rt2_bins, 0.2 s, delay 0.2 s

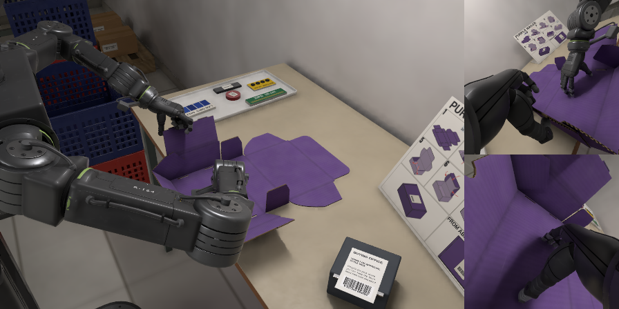R 464 -49 10, 2 3 -100, 29 96 3, 81, tips 12 -15 101, 17 88 104, 3 90 103, -11 92 101, -24 90 85. L 422 107 143, 10 -29 -95, -81 53 -25, 30, tips 8 -10 91, 13 -68 91, 5 -37 63, -8 -34 55, -17 -33 50. Base. Camera 126 -819 802, 35 72 -60, 89 -46 -3

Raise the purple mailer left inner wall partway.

0 128 128 128 128 128 128 15 129 123 127 128 131 127 127 129 128 128 128 128 128 128 128 126 128 136 128 128 128 209 129 128 128 128 128 128 127 127 128 128 128 128 128 128 128 128 128 128
